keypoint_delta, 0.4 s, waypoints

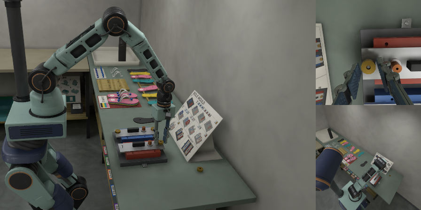R 71 741 1233, 1 100 0, -88 1 -48, 35. Base. Camera 1559, 3 41 91, 100 -8 0

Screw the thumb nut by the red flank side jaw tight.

R500500500494500459506500541 B500500500
